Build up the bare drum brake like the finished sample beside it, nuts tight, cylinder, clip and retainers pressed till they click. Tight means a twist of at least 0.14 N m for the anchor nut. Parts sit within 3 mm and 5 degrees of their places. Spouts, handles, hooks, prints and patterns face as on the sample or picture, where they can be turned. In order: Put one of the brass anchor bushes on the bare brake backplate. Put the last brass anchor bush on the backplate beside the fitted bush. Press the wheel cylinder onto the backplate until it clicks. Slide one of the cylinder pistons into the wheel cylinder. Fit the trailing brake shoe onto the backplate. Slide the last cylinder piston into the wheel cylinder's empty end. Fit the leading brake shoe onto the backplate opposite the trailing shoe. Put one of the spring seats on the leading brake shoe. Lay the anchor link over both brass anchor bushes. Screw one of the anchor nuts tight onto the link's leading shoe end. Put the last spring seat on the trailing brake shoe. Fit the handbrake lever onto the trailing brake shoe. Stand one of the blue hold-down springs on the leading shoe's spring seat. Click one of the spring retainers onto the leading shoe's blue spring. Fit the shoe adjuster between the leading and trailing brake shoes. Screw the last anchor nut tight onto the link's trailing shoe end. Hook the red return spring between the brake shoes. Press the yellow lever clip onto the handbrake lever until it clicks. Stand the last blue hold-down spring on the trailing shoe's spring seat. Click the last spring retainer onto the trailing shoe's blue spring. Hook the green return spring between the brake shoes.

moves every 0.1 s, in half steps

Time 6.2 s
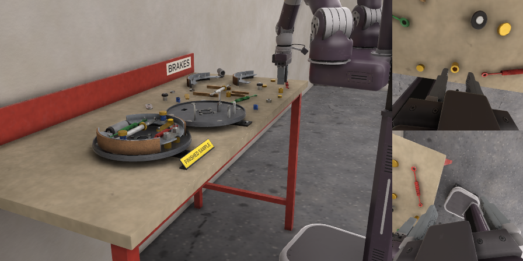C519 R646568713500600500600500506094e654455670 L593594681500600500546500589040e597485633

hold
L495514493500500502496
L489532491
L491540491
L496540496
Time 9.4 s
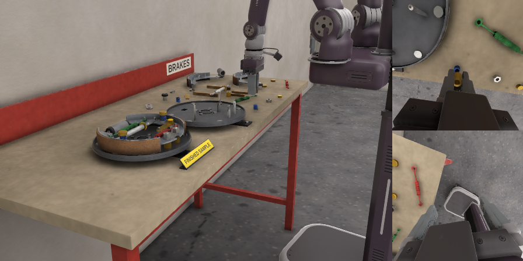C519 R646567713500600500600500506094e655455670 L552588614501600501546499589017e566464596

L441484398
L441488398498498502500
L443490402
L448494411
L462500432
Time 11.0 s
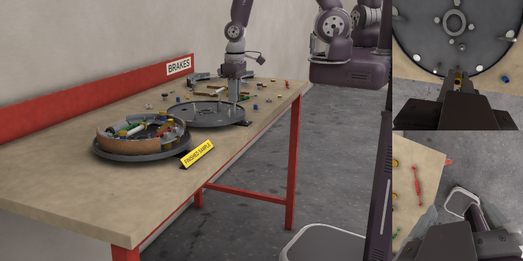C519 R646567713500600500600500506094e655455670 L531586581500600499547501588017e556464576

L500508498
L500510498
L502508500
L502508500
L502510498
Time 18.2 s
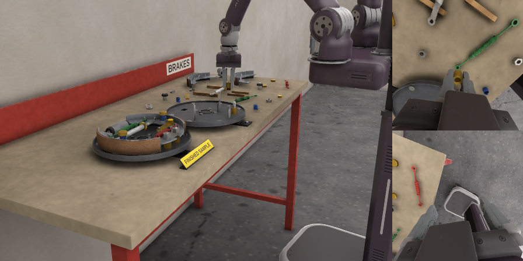C519 R646567713500600500600500506094e655455670 L530586632499600501599501489018e561473606

L495472385498464498500
L495476383498464498500
L493480383498464500500
L493488383498464500500
L495496381498464500500
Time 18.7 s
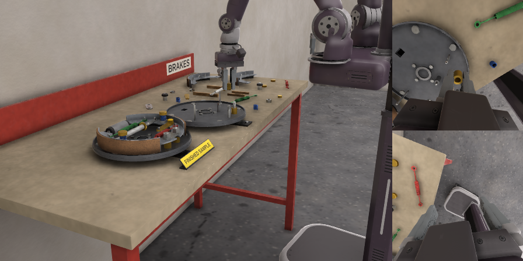C519 R646567713500600500600500506094e655455670 L528581601500600501597500523018e560463587

L495502381498464500500
L495504383498464500500
L494506391498464500500
L497510403498468500500
L499516432498478500500
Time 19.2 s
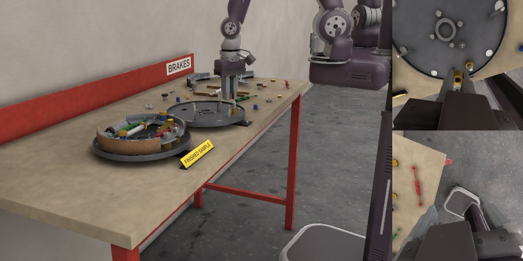C519 R646567713500600500600500506094e655455670 L526583573500600501586500552018e557462570

L500518460498490500500
L500512482498496502500
hold
L502498498500500500500
L502498498
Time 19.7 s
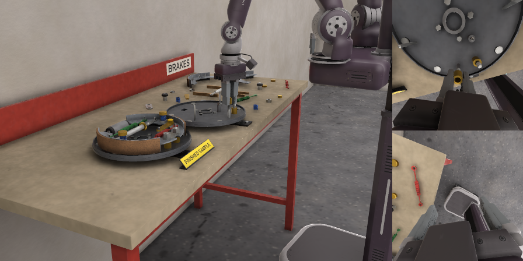C519 R646567713500600500600500506094e654455670 L526585570499600500584500554018e555464568

hold
hold
hold
L502500500498502498500
hold
L502500500
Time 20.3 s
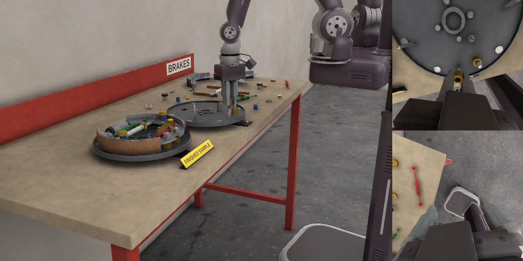C519 R646567713500600500600500506094e655455670 L526586570501600499584500554018e555465568

L502504500
L502508498
L502508498
L502508498
L502510500
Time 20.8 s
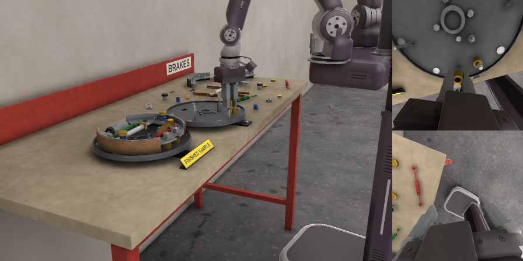C519 R646567713500600500600500506094e655455670 L526588570501600500584500554018e553466568

L500510500
L500508498
L500508498
L502510500
L502510500
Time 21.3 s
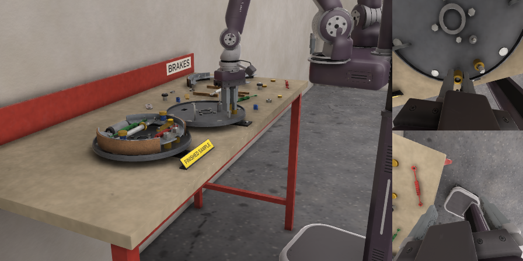C519 R646567713500600500600500506094e655455670 L526591570501600500584500554018e551468568

L502510498
L502510498
L502510498
L500508498
L500508500
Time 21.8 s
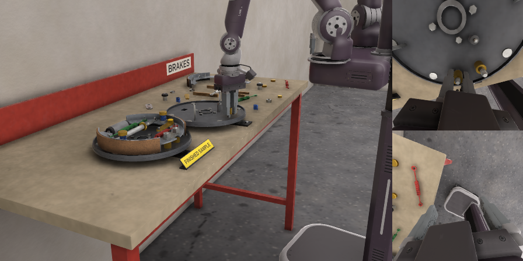C519 R646567713500600500600500506094e655455670 L526594570501600500584500554018e549471568

L502508500
L502510498
L500510498
L500508498
L502508500
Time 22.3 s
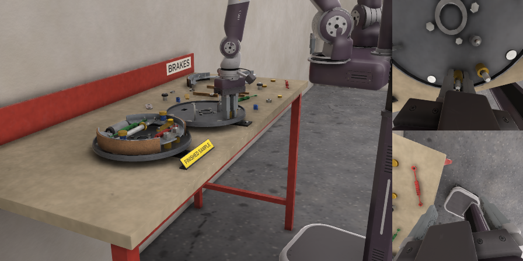C519 R646567713500600500600500506094e655455670 L526597570501600500584500554018e547473568

hold
hold
hold
L502502498500500500510
L500496498500500500505
L502478498
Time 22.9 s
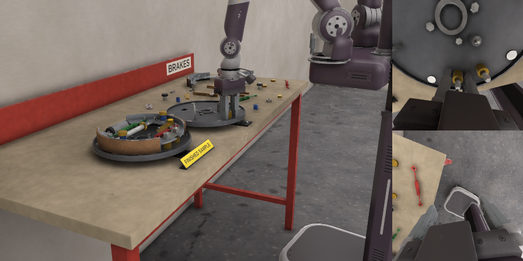C519 R646567713500600500600500506094e654455670 L526597570500600500584500554028e547473568

L502456500
L502434500
L504420498
L508408499
L514404497
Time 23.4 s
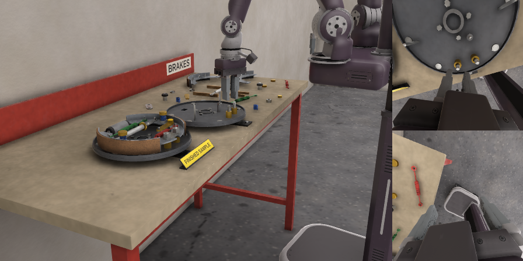C519 R646567713500600500600500506094e654455670 L527579570500600499584500554023e560460568

L514422497
L510448497
L504474498
hold
hold
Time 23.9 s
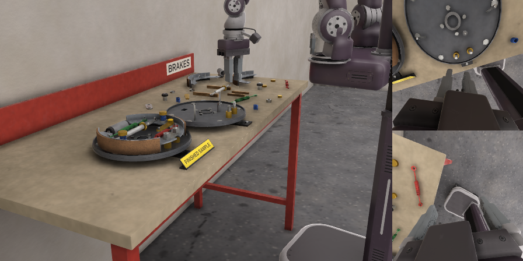C519 R646567713500600500600500506094e654455670 L529566569500600499584500554023e570453567

hold
B501500501
B505500508
B514499521
B525499535
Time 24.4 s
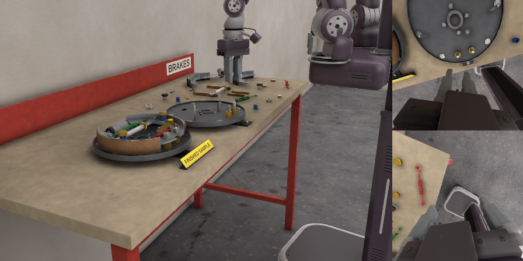C519 R641567714499600500600501509094e650455672 L528566567500600500583500556023e569453567

L494502503500498500500 B535499548
B542500558
B546500565
B549500569
B549500570
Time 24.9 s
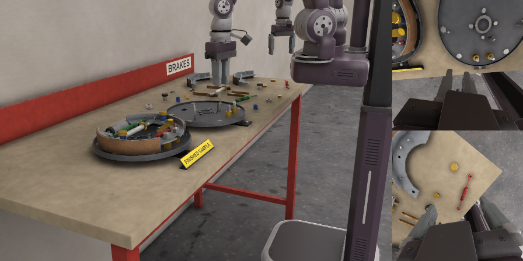C519 R594567724500600500595500531094e613455685 L517566556500600500567500574023e558453563

L502498498 B547501568
B543501561
B537500552
B528499541
B518499527
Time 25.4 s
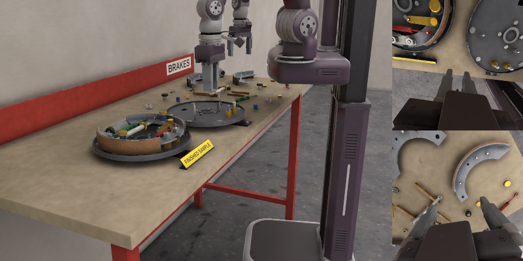C519 R548568722501600500586500551094e576455688 L509567541501600500550500587023e549453558

B508500512
hold
hold
L500500500
hold
